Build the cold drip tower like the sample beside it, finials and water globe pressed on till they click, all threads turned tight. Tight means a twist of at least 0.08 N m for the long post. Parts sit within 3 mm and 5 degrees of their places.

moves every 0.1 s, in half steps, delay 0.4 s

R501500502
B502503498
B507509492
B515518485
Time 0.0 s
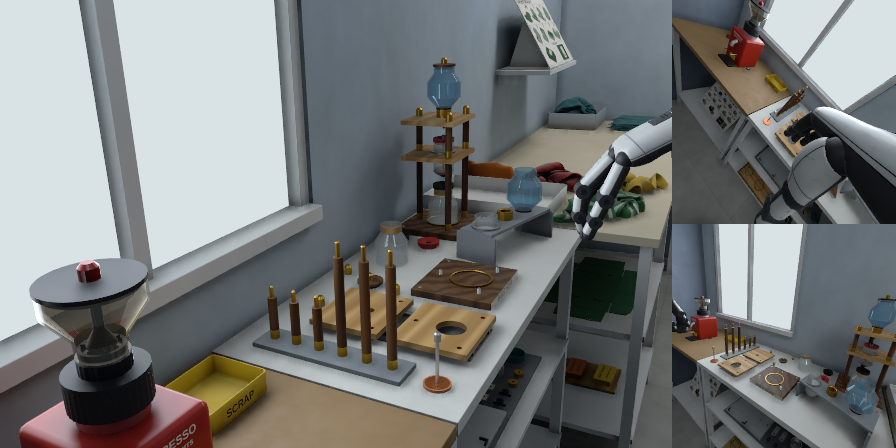C519 R613578476500600500402501520136t521485675i530648677m506649678r482650673l460647646e732478520

B523527477
B529534471
R497500500 B535541466
B539545462
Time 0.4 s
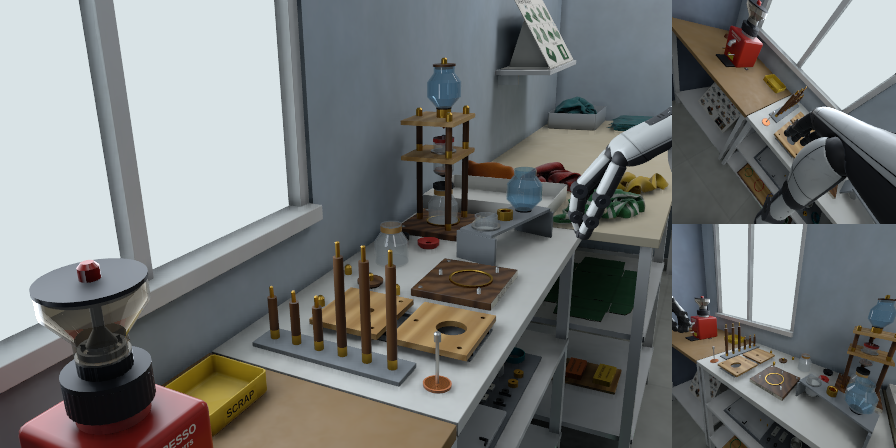C519 R610578477500600500402500522136t521484675i530648677m506649678r482650673l460647646e731478518

B541548459
B542549458
B542549457
B540546460
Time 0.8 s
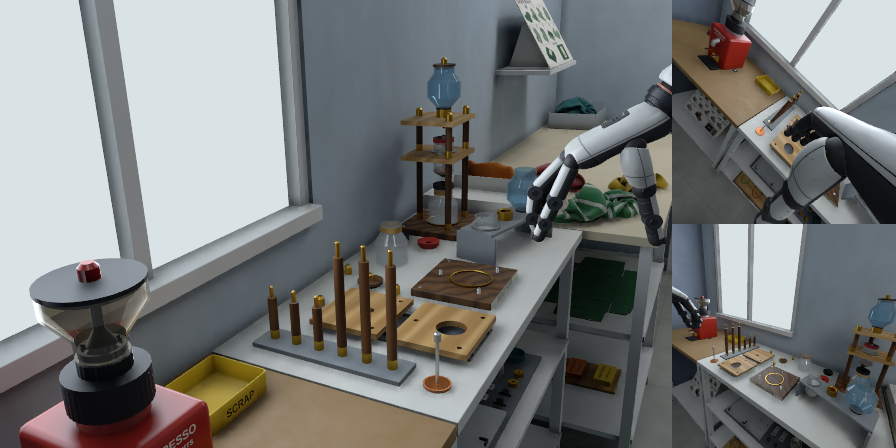C519 R591578475500600500405500530136t521484675i530648677m506649678r482650673l460647646e717478507

B536542464
B532537468
B526530473
B519522481
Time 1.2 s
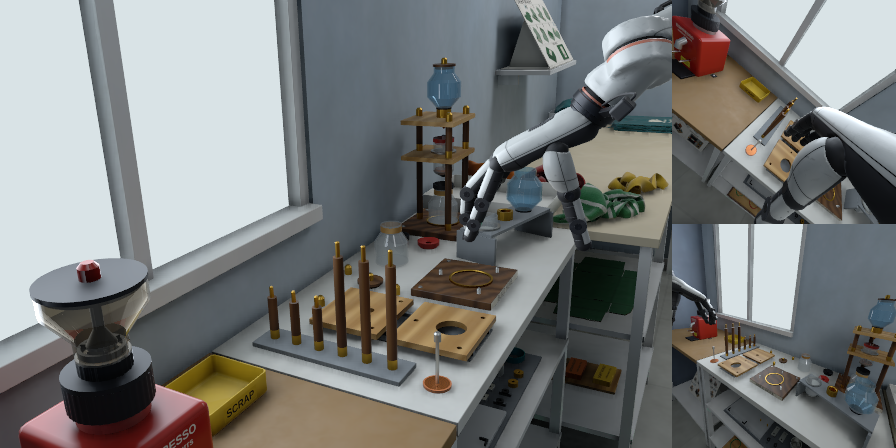C519 R564578476501600500409501543136t521484675i530648677m506649678r482650673l460647646e694478492

B511514488
hold
hold
hold
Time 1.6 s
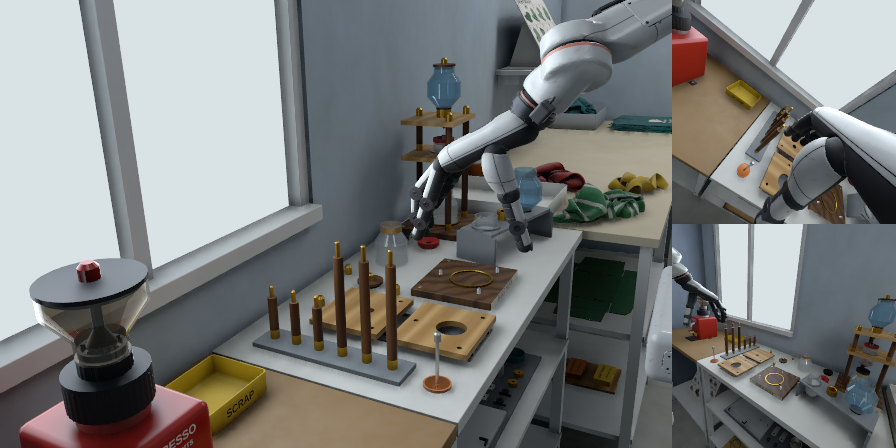C519 R546578480501600500414501551136t521484675i530648677m506649678r482650673l460647646e675478483

hold
hold
hold
Ri501500500m501500500r500485502l500497502
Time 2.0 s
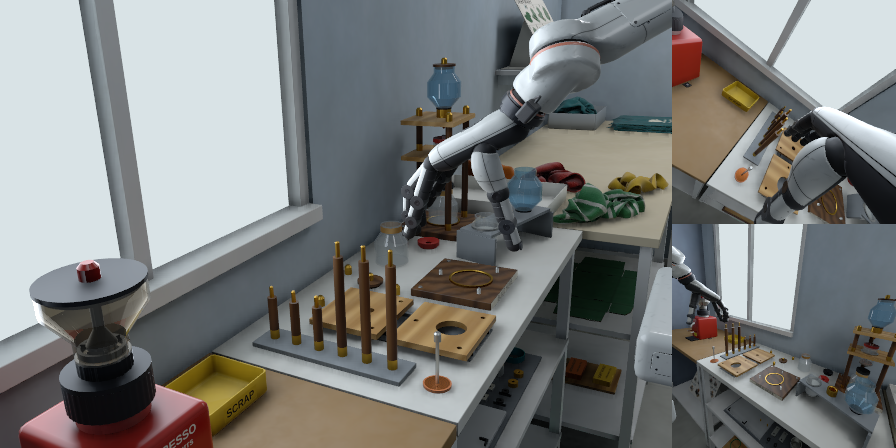C519 R544578480501600500414501552136t521484675i530648677m506649678r482650673l460647646e671478481

Ri503500500m502500500r501441491l502469509
Ri503500500m503500500r502416458l509424494
Rr503430425l510414454
Rr502469435l506446436
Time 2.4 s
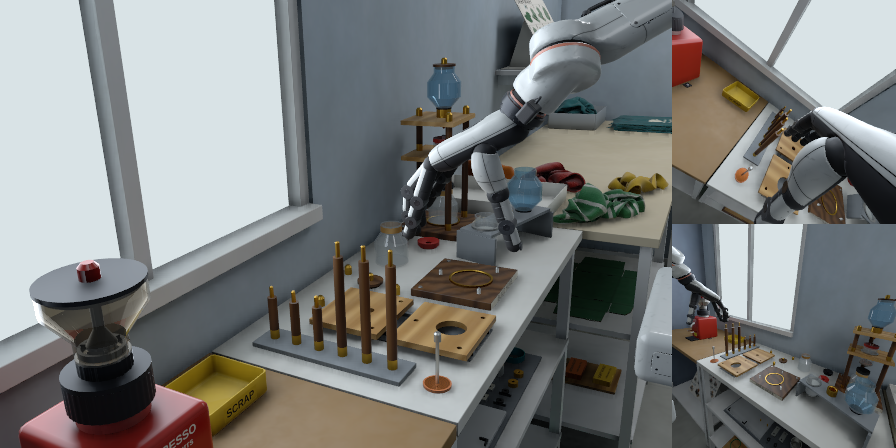C519 R544578480500600500414501552136t521484675i530648677m506649678r482649673l460647646e671478481

Ri501500500r501494466l501486452
Rr501500492l500501478
Ri500498501r501500497l501501491
R501502520500502500500t500506501i500491501m500494500
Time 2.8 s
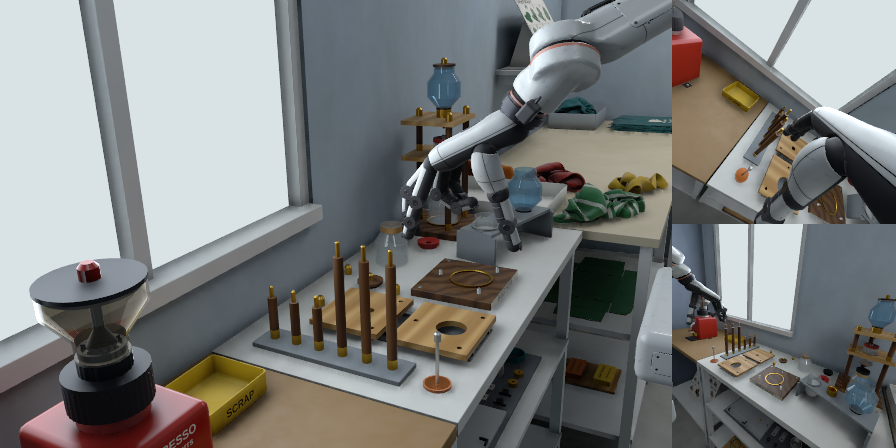C519 R544578480500600500414501552136t521484675i533648677m509649678r485557614l469557622e671478481

R501506546500508500500t500511502i500486501m500488500l501501498
R499510572500512500500t500512501i500488500m500488500
R498514594500514500500t500513500i500490499m500488500
R497516605500516500500t500510500i500489500m500488500
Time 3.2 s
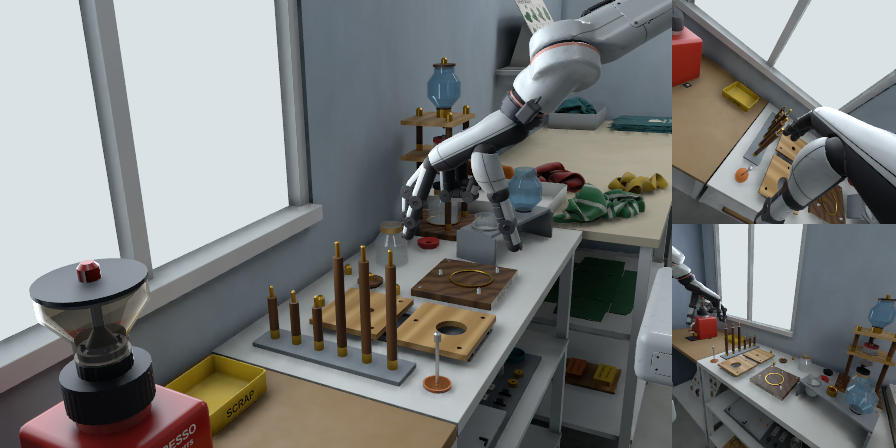C519 R544578481500600500414500552136t521484675i534647677m509649678r486557595l470555586e671478481

R496516606501518502500t500511500i500488500m500488500
R494514605504518502500t500512500i500487500m500488500
R494514605504516502500t500511500i500489500m500488500
R493514606503516500500t500510500i500495500m500490500
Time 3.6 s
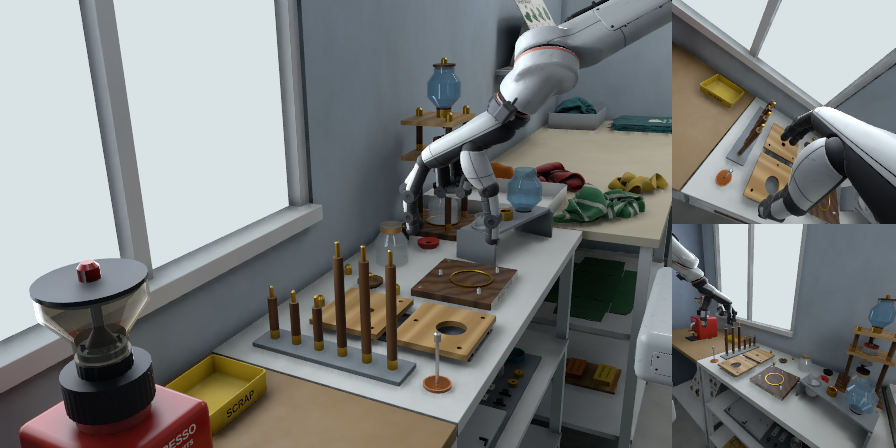C519 R543581497501600499419502559109t522501677i533630678m509633678r486557594l470556585e669478478

R491514607503516500500t500502500i500497500m500495500
R490514603504516502500t500503500m500497500
R489514601504516502500t500499500i500499500m500499500
R487514605503516500500t500509499i500495500m500495499r500500498l500500499
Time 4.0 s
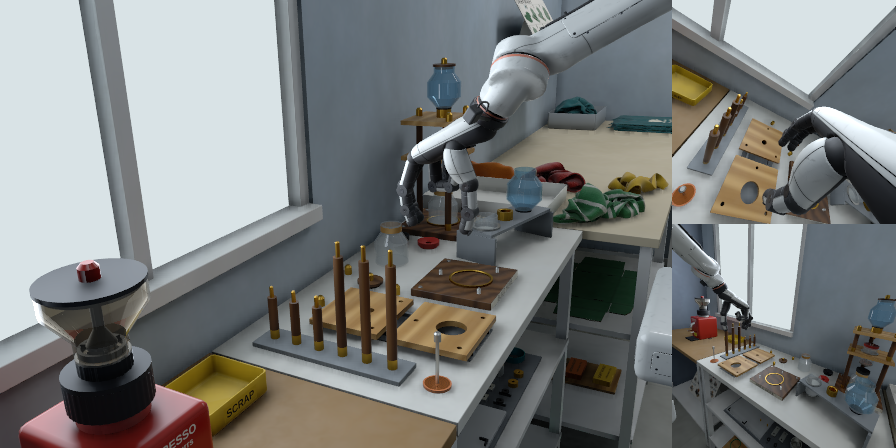C519 R542585521501600498428502569080t522514677i533614678m509617678r486557594l470556585e661477477

R489514604503516500500t500502500i501500500m500499500r499500500l500499500
R488512607504516502500t500508499i500497499m500497499r500500499l500500499
R489512604504516502500t500498500i500503500m500502500r500500501l500500501
R487514605504516502500i500502500
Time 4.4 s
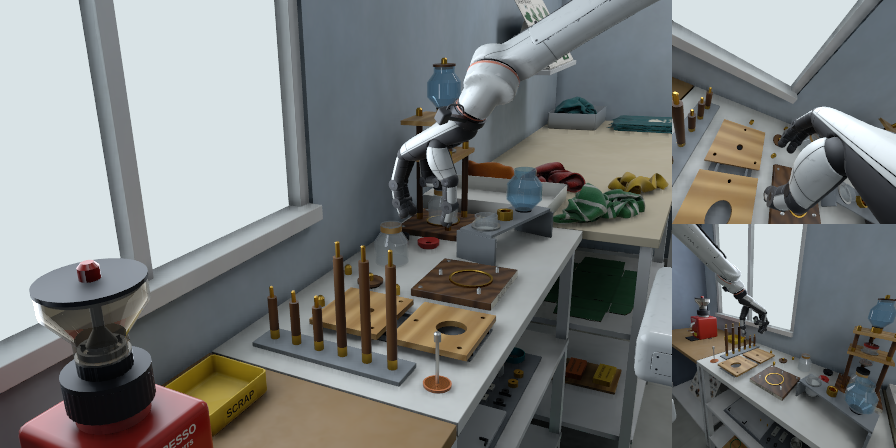C519 R539588543501600498436502577075t522517677i533613678m509613678r486557594l470556585e648477481

R487516605504516502500
R488516602503516500500
R489518604503516500500
R490520603506516501500
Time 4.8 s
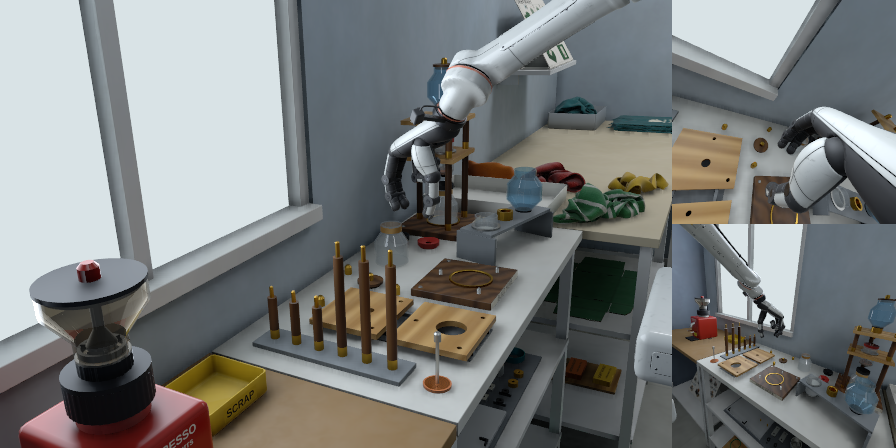C519 R536592566501600498446502584068t522522676i534612678m509612677r486557594l470555584e636479490

R491524600506516501500
R491526600504516502500
R491528600504514502500
R491532597504514502500
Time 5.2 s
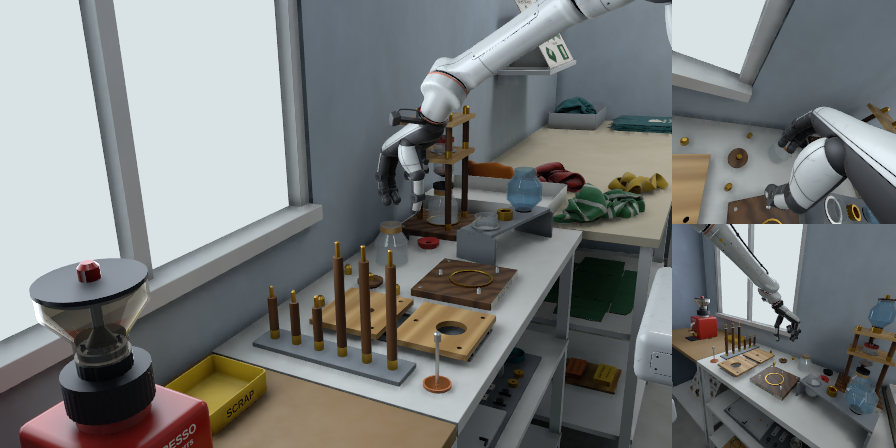C519 R533596589501600498456502590071t522520676i534613678m509613677r486557594l469555585e625485502

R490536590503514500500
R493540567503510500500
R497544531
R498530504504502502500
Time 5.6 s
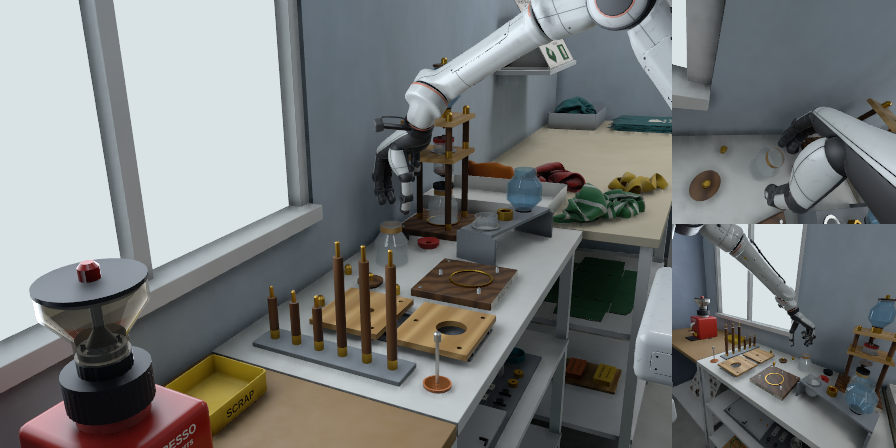C519 R530603611501600498466502594071t522520676i534613678m509613677r486557594l469555585e615494515

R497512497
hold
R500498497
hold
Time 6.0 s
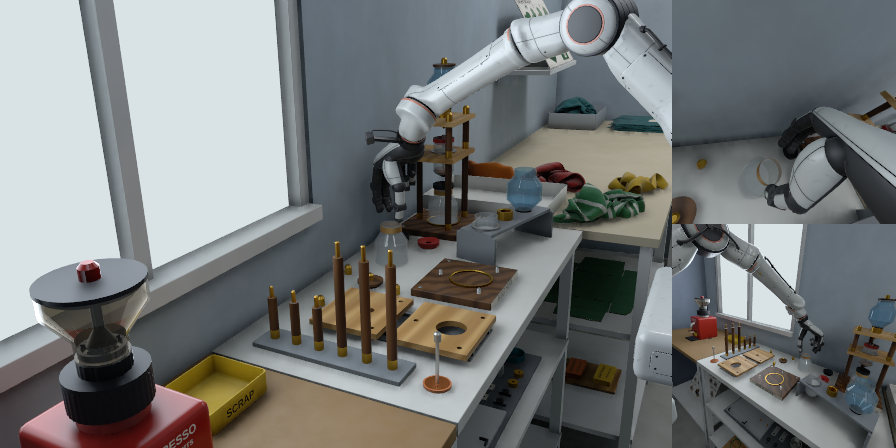C519 R529612623501600498472502596071t522520676i534613678m509613677r486557594l469555585e609504525

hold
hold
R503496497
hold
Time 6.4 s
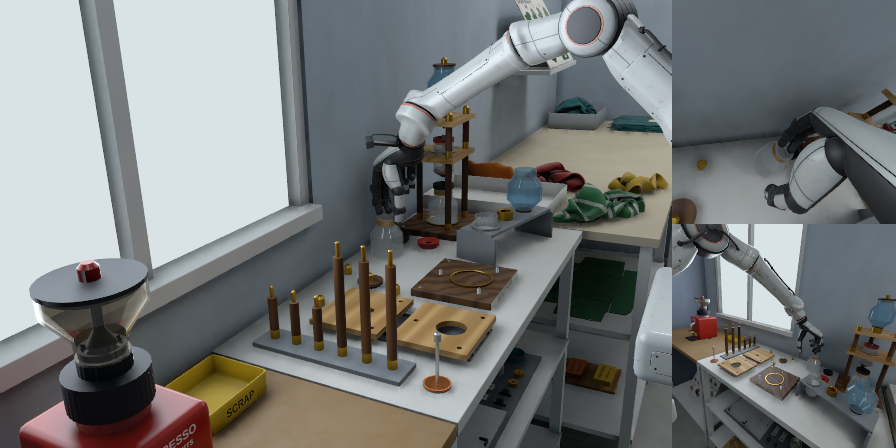C519 R529613623500600500472501596071t522520676i534613678m509613677r486557594l469555585e608505525

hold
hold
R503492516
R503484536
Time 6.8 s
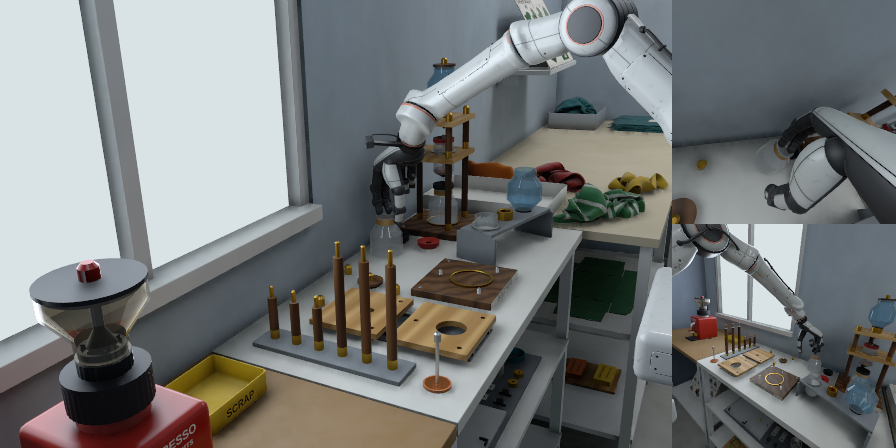C519 R529613622500600500472500596071t522520676i534613678m509613677r486557594l469555585e609504525

R498484555
R492490563
R490504549
R494514528
R499510511
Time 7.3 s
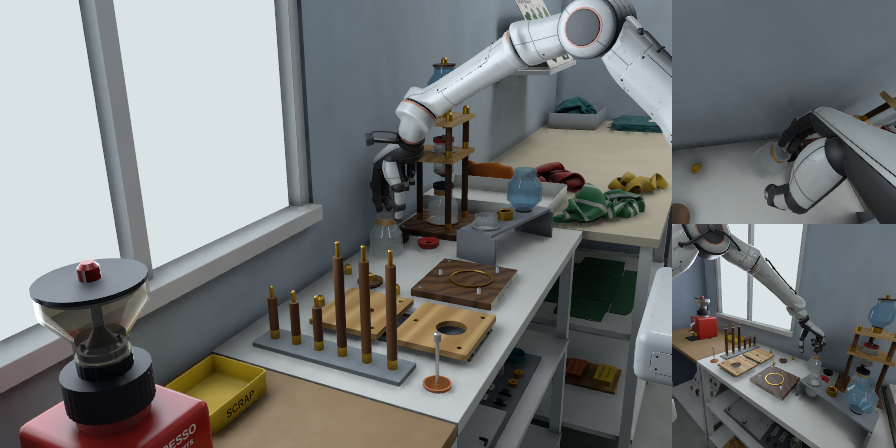C519 R529611626500600500472501596071t522520676i534613678m509613677r486557594l469555585e608506527

hold
R500496497
hold
R500500497t500503500i500497500m500498500
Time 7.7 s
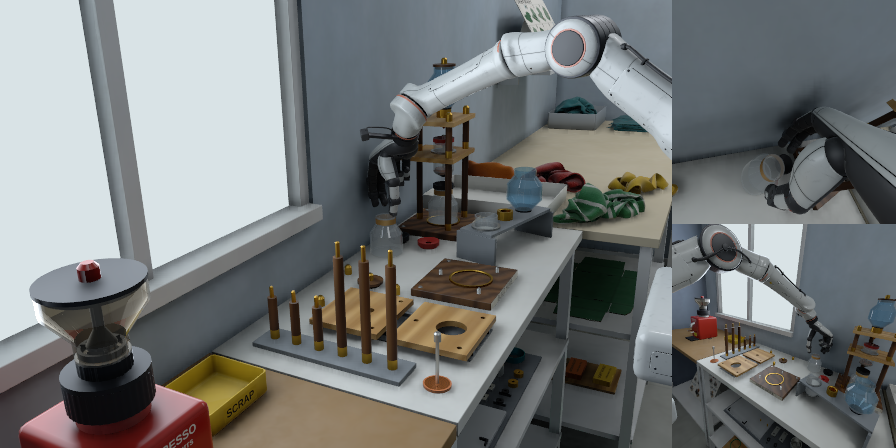C519 R527612637501600499472501596072t522520676i534613678m509613677r486557594l469555585e606514533

R500508497t500505500i500495500m500496500
R500518497t500505500
R500524497t500504500i500495500m500496500
R502524499501500502500t500504500i500495500m500496500
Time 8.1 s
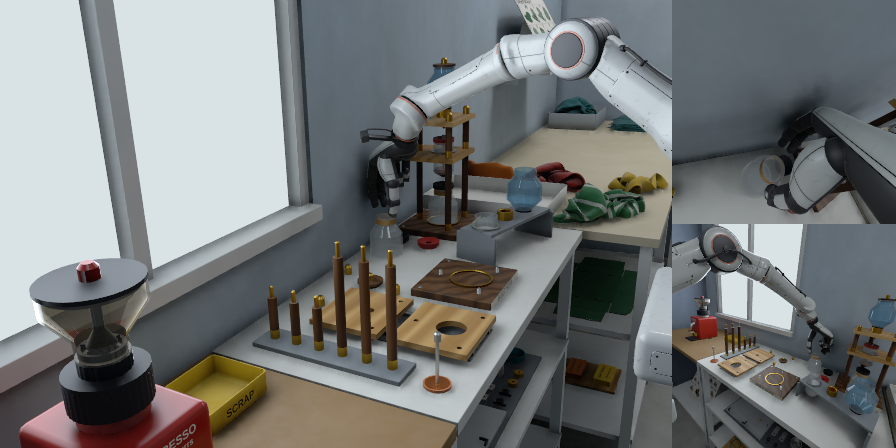C519 R527612637500600499472501596072t522520676i534613678m509613677r486557594l469555585e606515533

R502520499i500495500m500496500
R502514499t499503500i500495500m500496500
Rt499503500i500496500m500496500
Rt500504500i500496500m500496500
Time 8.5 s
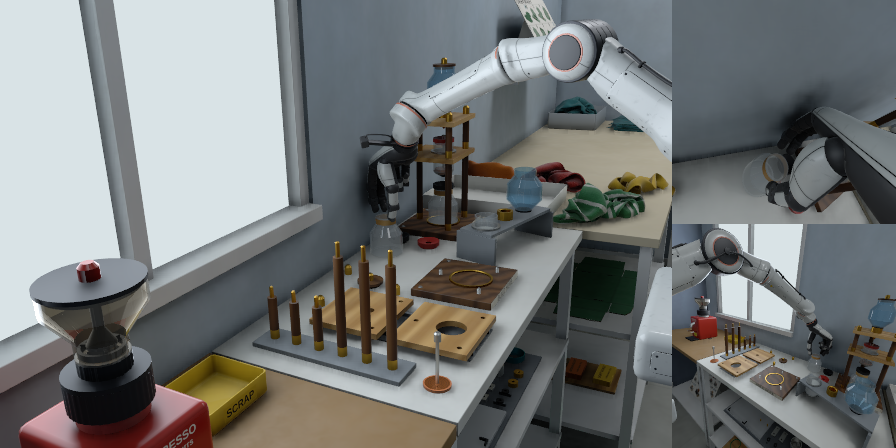C519 R527616637500600499472501596062t522525676i534608678m509609677r486557594l469555585e605516534

Rt500504500i500496500m500496500
R502498499t500504500i500496500m500496500
Rt500504500i499500500m500496500
Rt500499500i500501500m500500501
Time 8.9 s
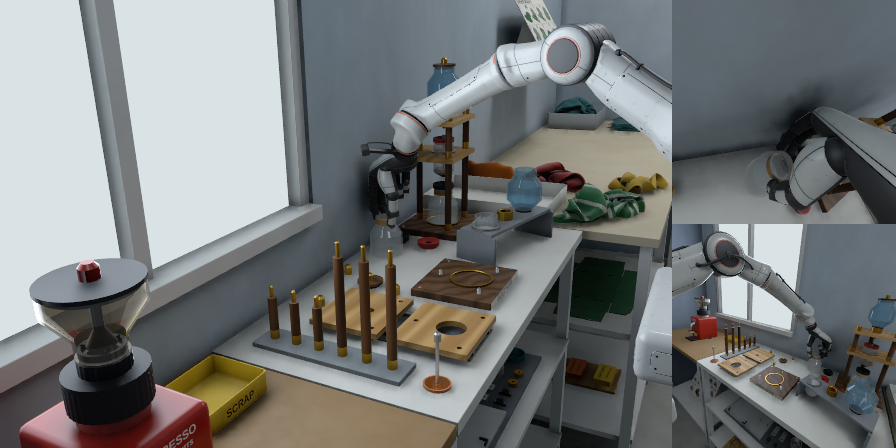C519 R527620637500600500472500596052t521529676i534601678m509603677r486557594l469555585e605517534

R502496499t500506499i499496500m500499500r500500498l501500499
R502488499t501513497i499492498m500495498r500500496l501501496
R503474495t501519496i499490498m500492497r500500496
R515454480r500500496l501501496
R531444462t502518496i499490498m500492497r500500496l501501496
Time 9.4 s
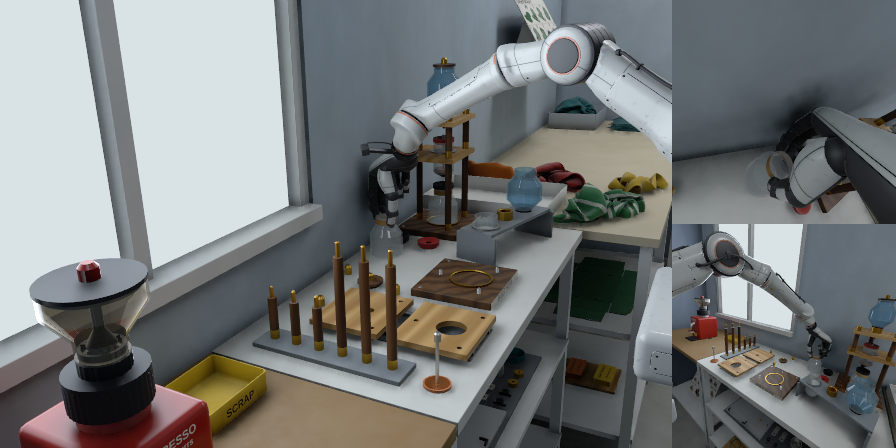C519 R527620637500600500472500596047t521531677i534600678m508600678r486557594l469555585e605517534

R548448441500502500500r500500496
R558464428r500501496l500501497
R560476418499502498500m500492498r500501496l500501497
R560480415
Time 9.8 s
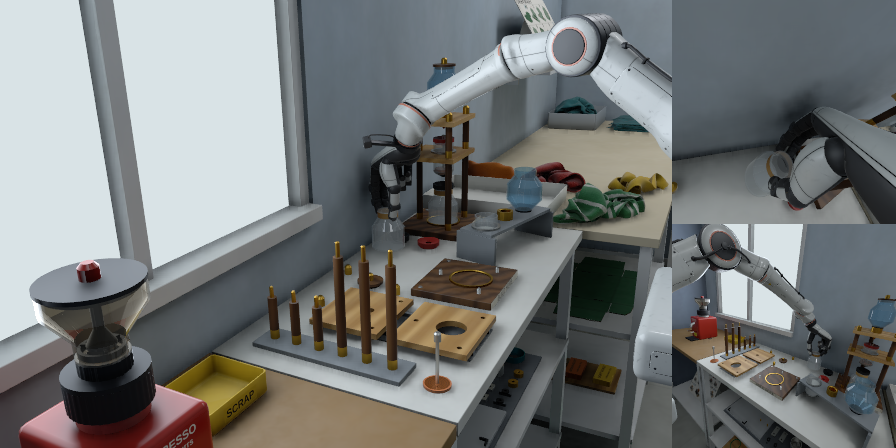C519 R529613635499600500472500596043t521534676i534598678m509599677r486557589l470557580e606513532

R559484411r499501496l500501497
R559486411496502498500
R558490410
R555492412497502497500r500502498l500501498
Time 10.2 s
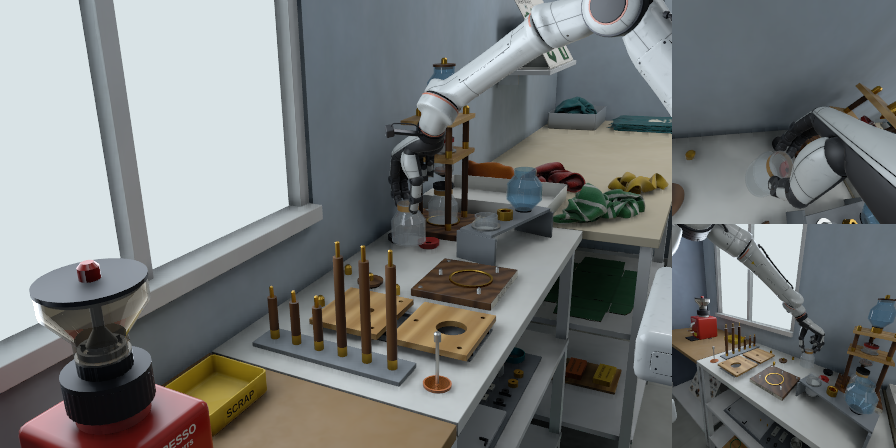C519 R541606619499600501473499596043t521534676i534598678m509599677r487558584l470558576e616497521

R558498410497502497500
R559504411497502500500
R558514415497502500500r499502499
R552524425
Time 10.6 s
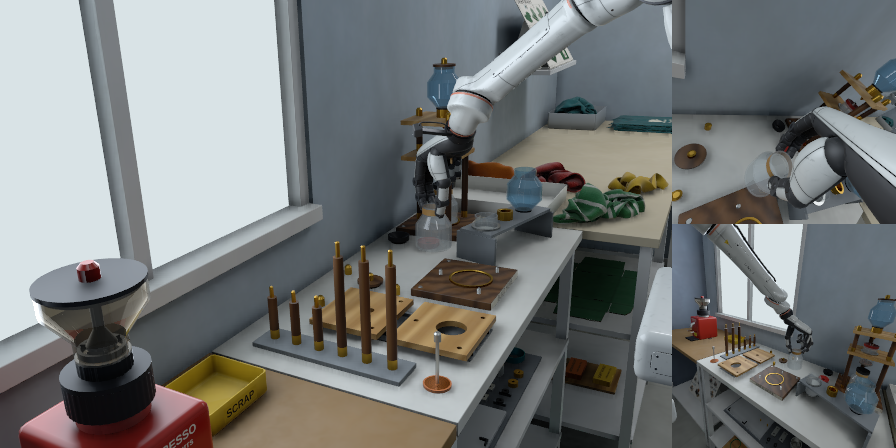C519 R554603600499600501474499597043t521534676i534598678m509599677r486558581l469559573e627485507

R533536455497502497500
R512542483
R499530498
R500510500
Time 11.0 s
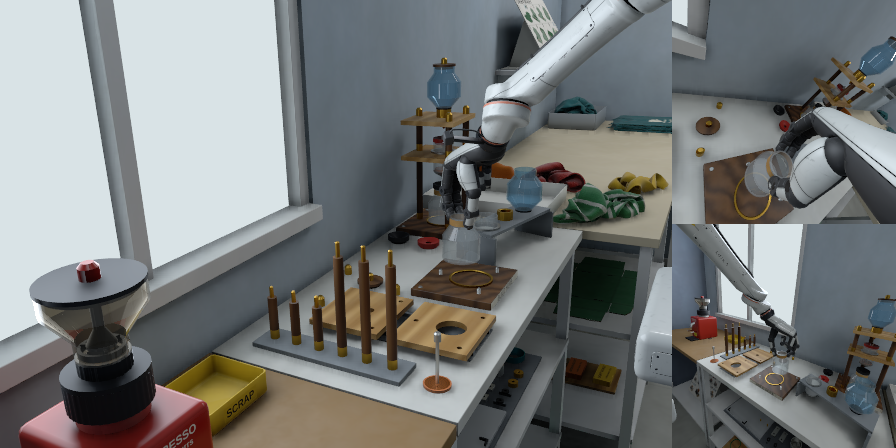C519 R566605581499600501476498597043t521534676i534598678m509599677r486561579l469560572e638479494

hold
hold
hold
hold
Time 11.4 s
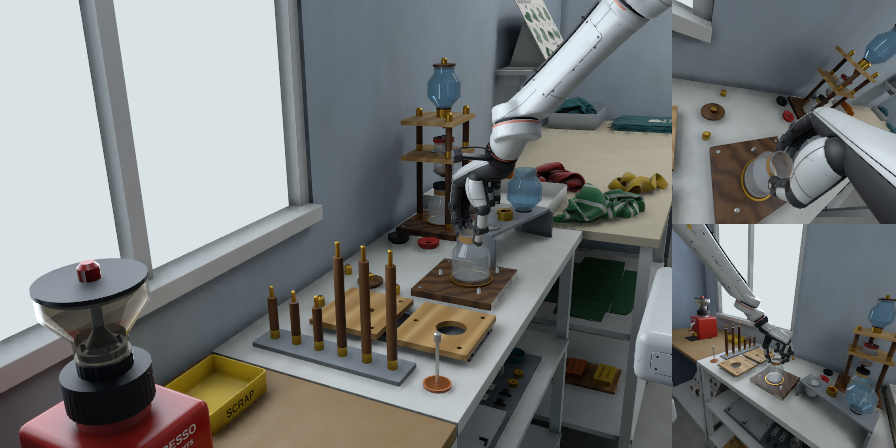C519 R569612578500600500477499597043t521534676i534598678m509599677r485561579l469560572e638479493

R503498500
hold
R501498502
hold
hold
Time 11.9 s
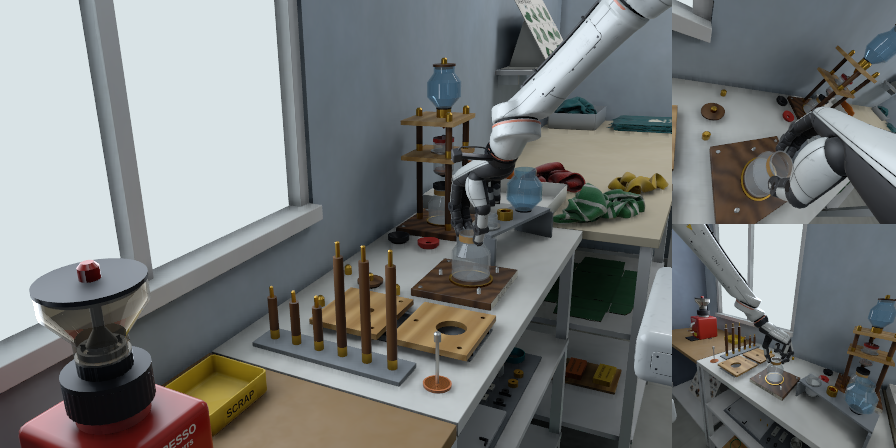C519 R569612578500600500477500597043t521534676i534598678m509598677r485561579l469560572e638479493

hold
R502502499
R502504496
R502506496
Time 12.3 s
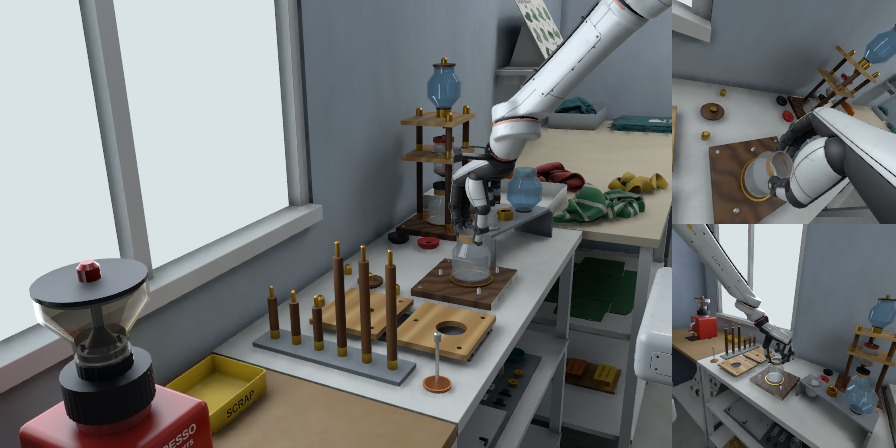C519 R569612578500600500477500597043t521534676i534598678m509598677r485561579l469560572e638479493

R502504499
R500506500
R500506500
R502506499
R502506499
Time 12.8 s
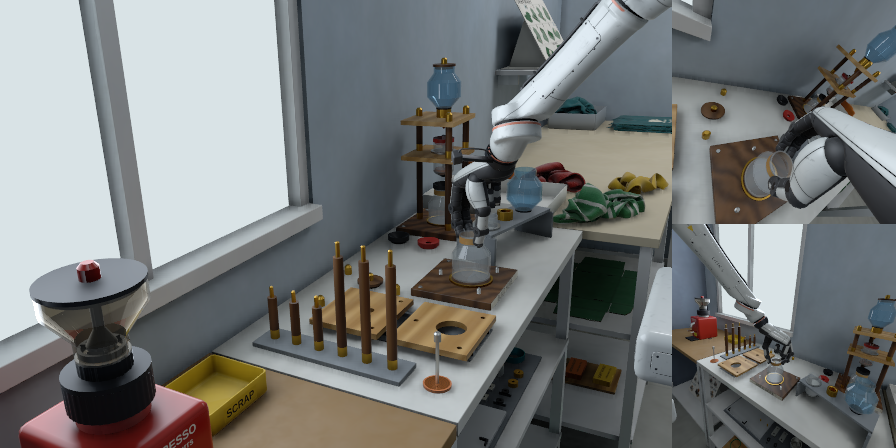C519 R569613578500600500477500597043t521534676i534598678m509599677r485561579l469560572e637479494

hold
hold
R502504499t501513498i499493499m500494498
Rt500505499i500497499m500498499
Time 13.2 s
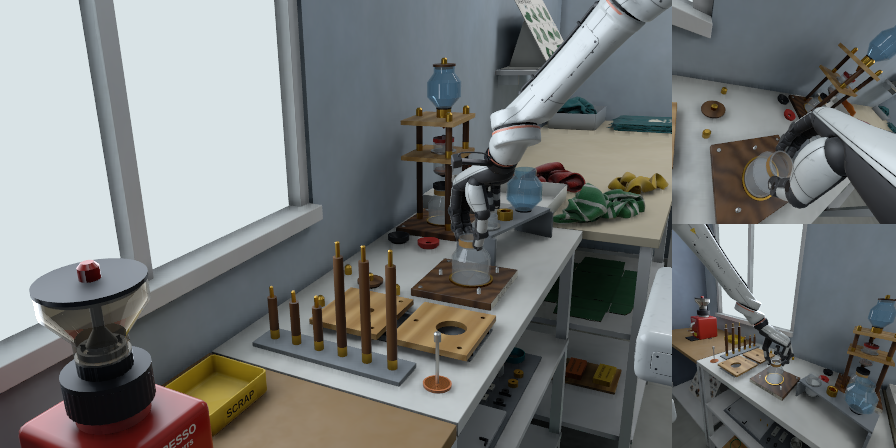C519 R569615578500600500477500597043t521534676i534598678m509598677r485561579l469560572e636480495

R502502499t500499500i500501500m500501500
R502496499t500499500i500501500m500501500
R502476499t500498500i500502500m500502500
R500454503t500498500i500502500m500502500
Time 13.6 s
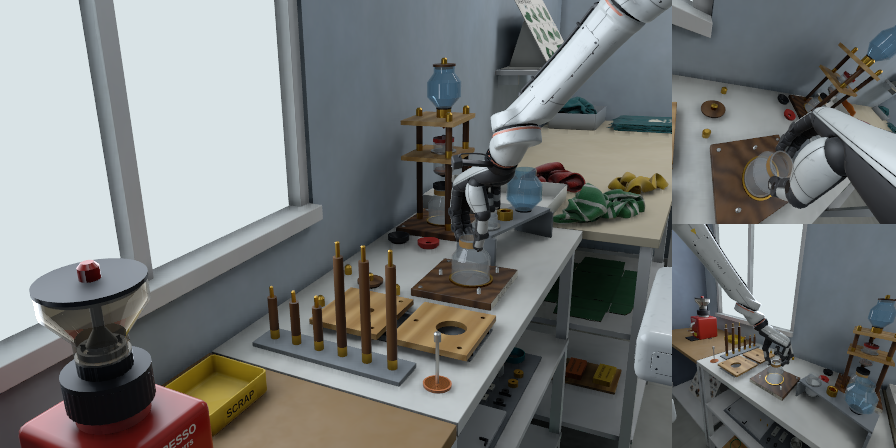C519 R569615578500600500477499597043t521533676i534598678m509598677r485561579l469560572e636480495

R489440524t500495500i500507500m500506500r500499502l500499502
R478442549t500489500i500512500m500511500l501496504
R468450569t500487500i500514500m500513500r500497509l500498506
R463458581m500510500r500498506l501498508
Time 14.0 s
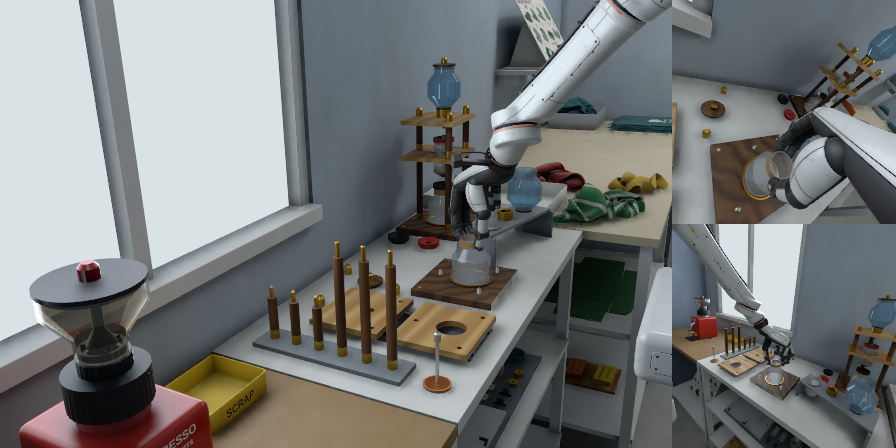C519 R569614578500600500477500597047t521531676i534600678m509600678r485561579l469560572e637479494

R464482586500498500500r501496506l501499506
R462502590r500498505l501499505
R467526583501498502500l501499503
R470544581503496500500l501500502
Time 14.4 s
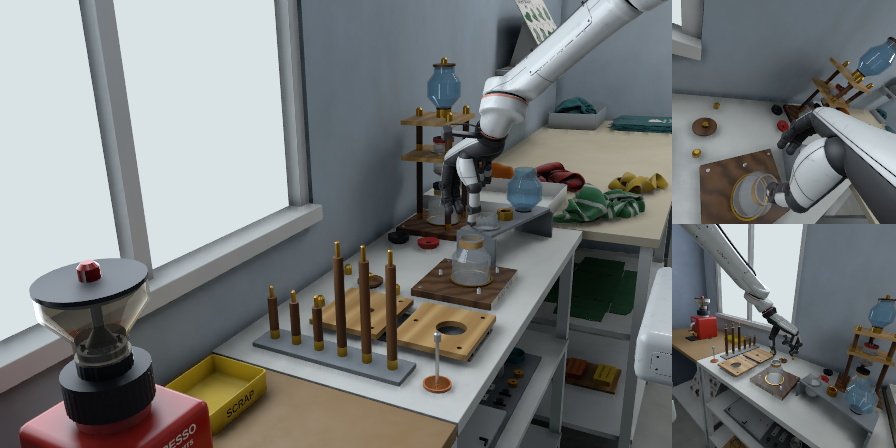C519 R564601587500600500477500597069t521521676i534612678m509611678r486559583l469557576e637479495

R473556578504496502500r500501502l501500501
R473558575504496502500r500501502
R475556571r500501502l500500501
R474556573504498502500
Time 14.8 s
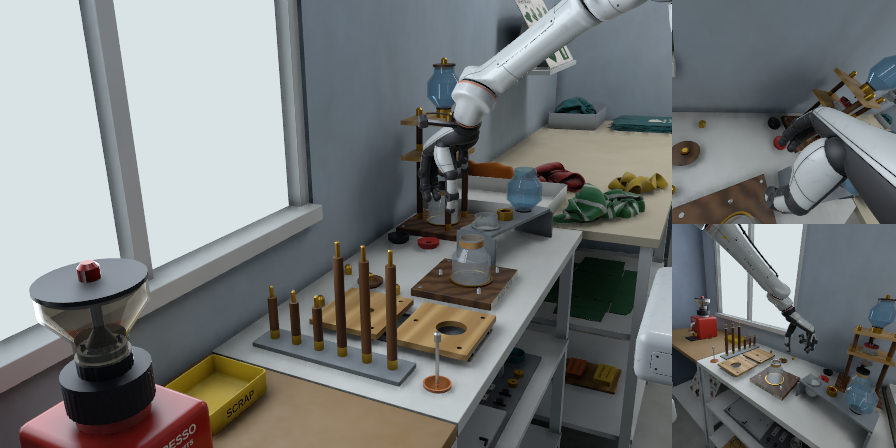C519 R556601606500600499475502597078t521516676i534616678m509616678r486556591l469556583e628486508

R473558575504496502500
R475554577504496502500
R473544581503496503500
R474530585503494503500
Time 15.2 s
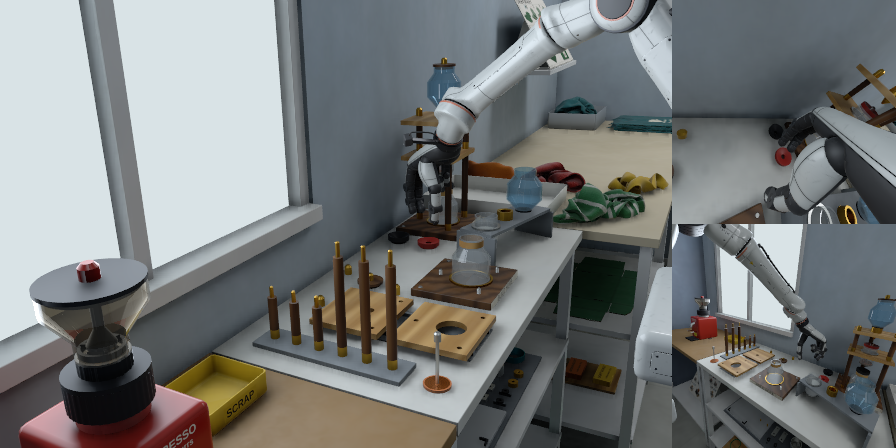C519 R550612621501600499472502596078t521516676i534616678m509616678r486557593l470556584e618497523

R477512586504494502500
R478498582504494502500
R485504558504494502500
R494524528504496502500
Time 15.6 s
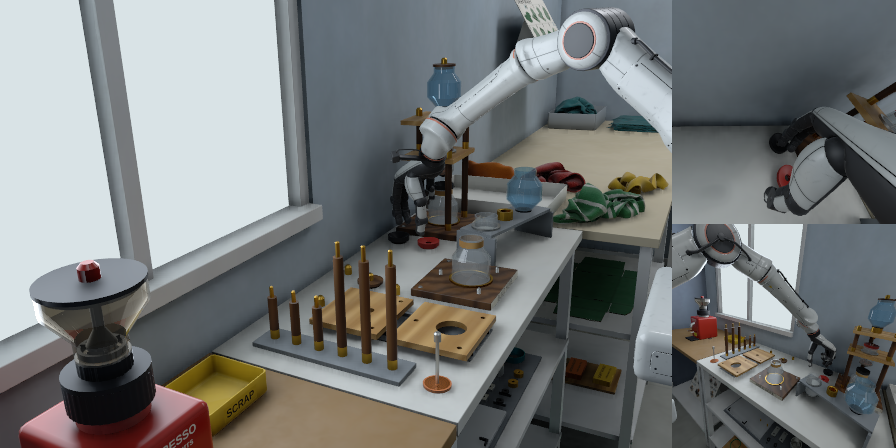C519 R542626640500600498469502595078t521516676i534616678m509616678r486557594l469556585e611513537

R498526507504498502500
Ri500501500
hold
hold
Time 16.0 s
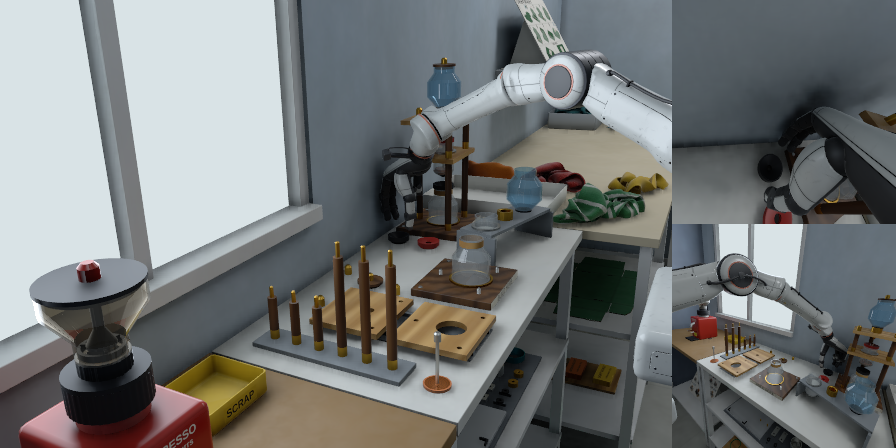C519 R537628657500600498464502593078t521516676i534616678m509616678r486557594l469556585e608530546

R499510496t500505500i500496499m500497500
R498520494t500506500i500495499m500495500
R498526494499498498500i500495500
R499524496t500504500i501496500m500496500
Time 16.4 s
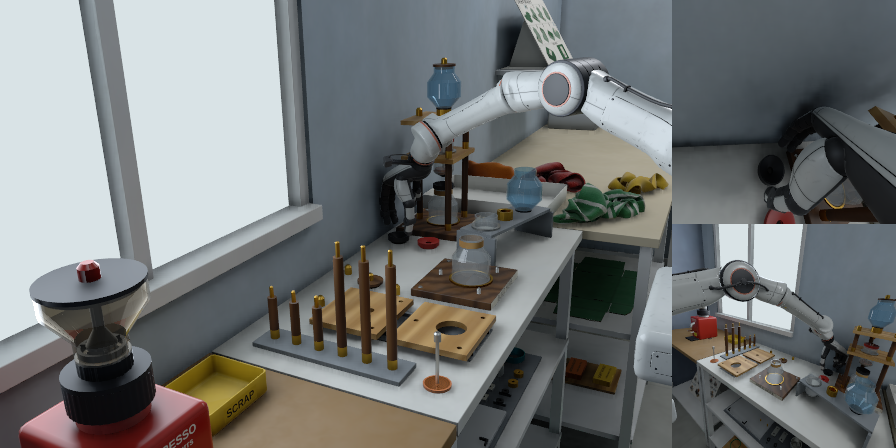C519 R537632658499600500463500593077t521516676i533614678m509616678r486557594l469556585e608532547

R500518497t500504500i501496500m500496500
R500514497i500496500m500496500
R500508497t500504500i500496500m500496500
Rt500504500i500496500m500496500
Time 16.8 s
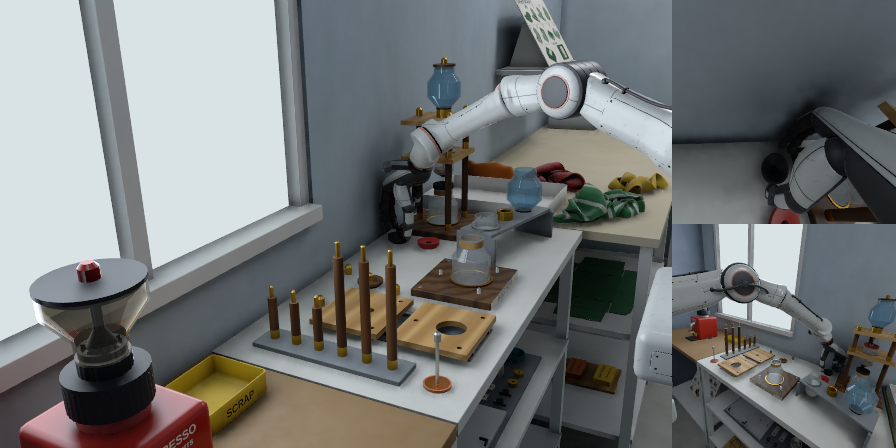C519 R537635657499600500463500593068t521521676i533609677m509612678r486557594l469556585e608534548

Ri500496500m500496500
Rt500504500i500496500m500496500
Rt500499500i500501500m500496500
Rm500496500
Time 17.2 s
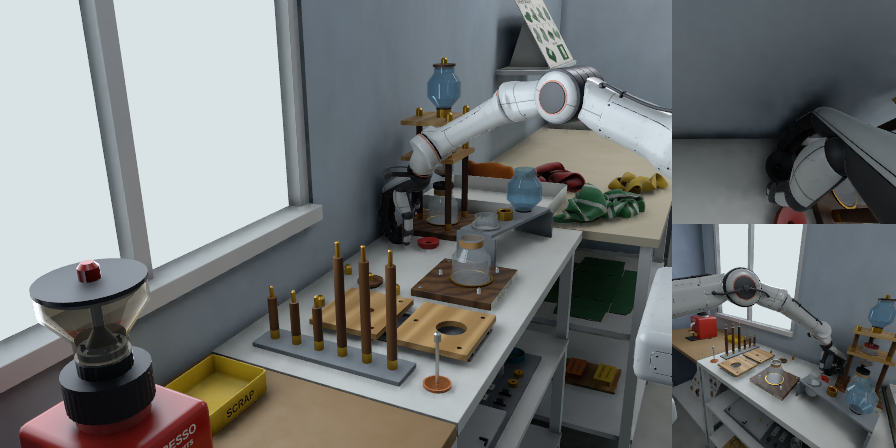C519 R536639657500600500462500593059t521525676i534604678m509607678r486557594l469556585e607536548

Rt500501500i500501500m500501500
Rt501508499i500497500m500499500r500500499l501500499
Rt501514498i499494499m500497499r500500496l501500496
R502496496t501515498i499492499m500493498
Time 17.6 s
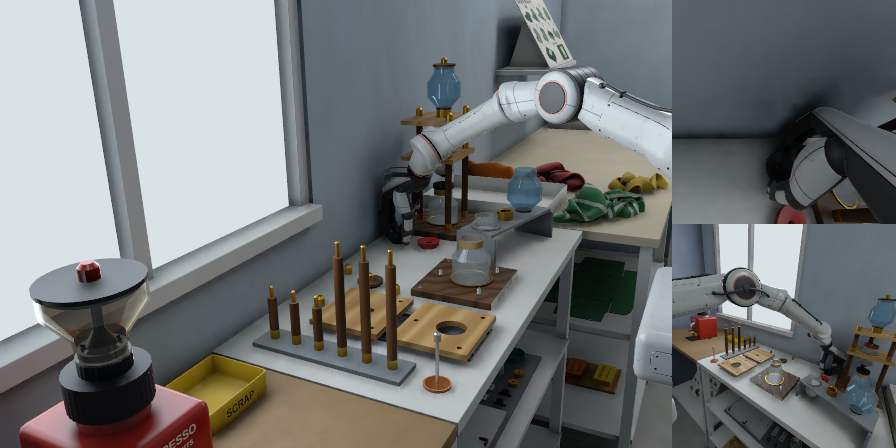C519 R536639657500600500462500593054t521527677i534602678m509602678r486557594l469556585e607536548

Rm500492498r500500496l501501496
Rt500513498i499491499r500500496l501501496
Rt500514498m500492498r500501496
Rr500501496l500501497
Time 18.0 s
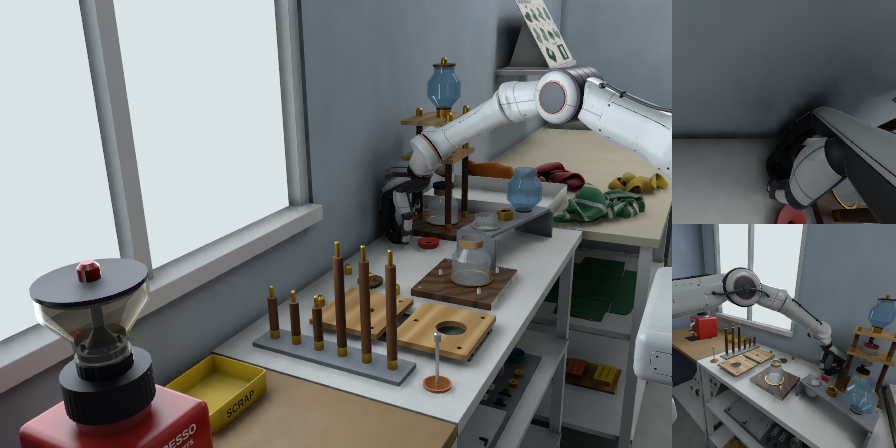C519 R536639657500600500462500593051t522530676i534602678m509603678r486557591l470556582e607536548

R502492499i499493498r500501496l500501497
R502480499
R505464483500504500500t501515497r500501496l500501497
R513448459500508500500
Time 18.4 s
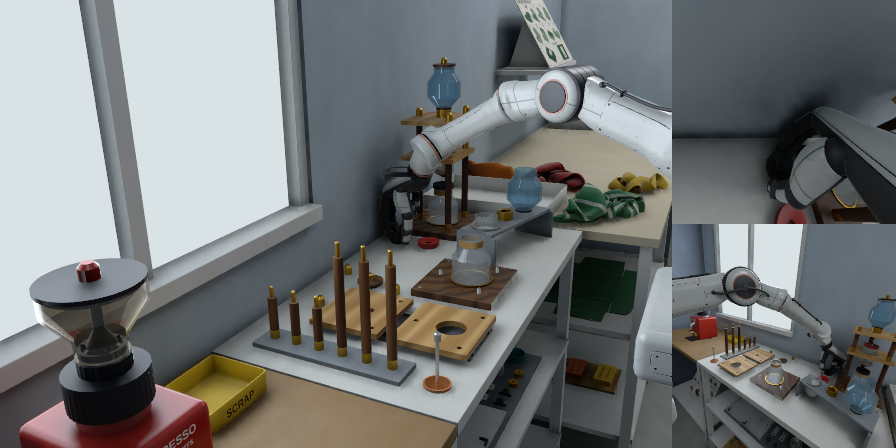C519 R536639657500600500462500593050t521529677i534600678m509601678r486557586l470557578e607536548

R520440432502510499500
R526440417499508498500i499493499m500493498r499502499l500501498
R528444408499506498500
R528446408499506498500
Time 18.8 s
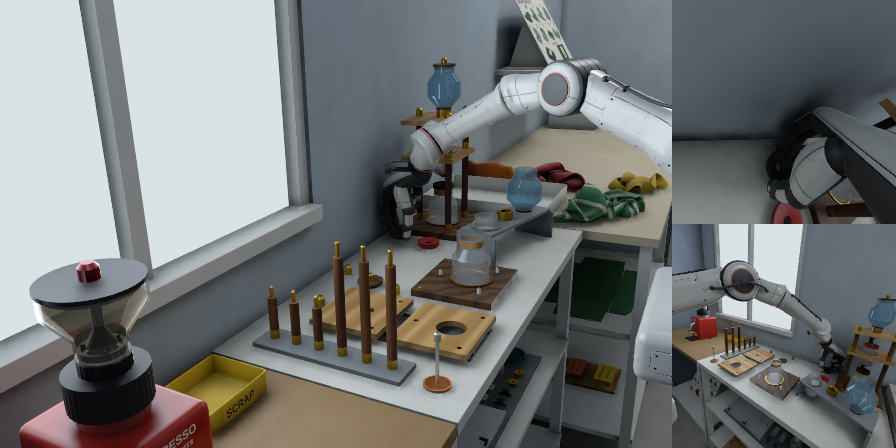C519 R537636656500600500463500593050t521529677i534600678m509601678r486558582l469558575e608532547

R530446404497506497500r500502499
R530446409496506498500
R530444407496506498500
R530444407497506497500
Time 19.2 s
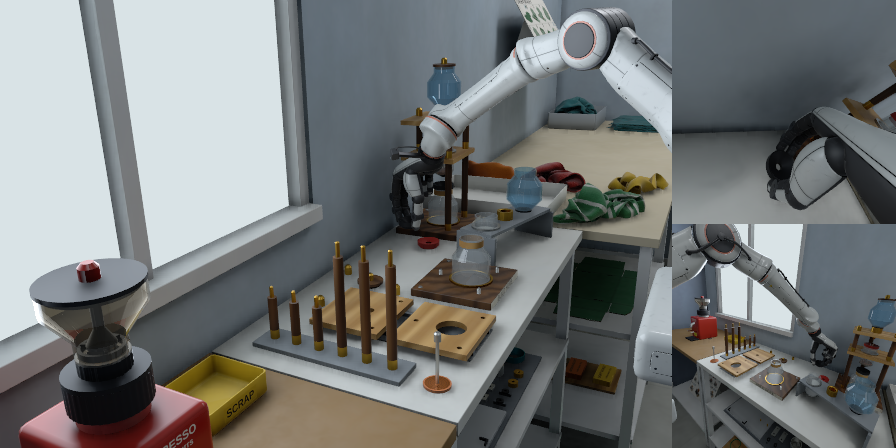C519 R543622637499600501470499595050t521530676i534601678m509601678r486560580l469560572e612511535

R533454407497506497500
R542470405
R547484403
R552492405
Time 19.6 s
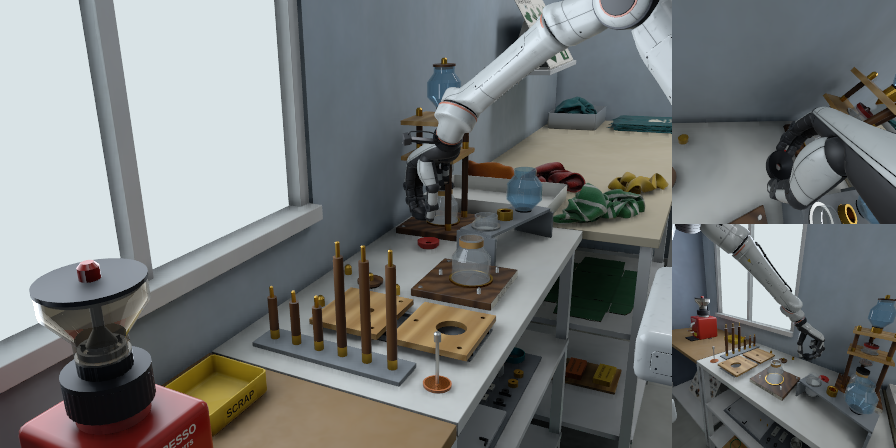C519 R549609617499600501474498597050t521530676i534601678m509601678r486561579l469560572e620494519

R555496402
R557496402
R545508422
R526526456496500498500
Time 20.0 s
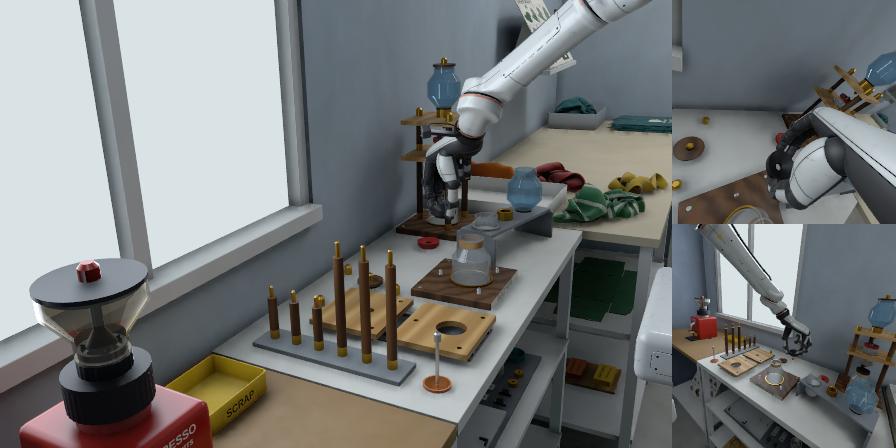C519 R557603599499600502476498597050t521530676i534601678m509601678r486561579l469560572e630484504

R510530484
hold
R502504499
hold
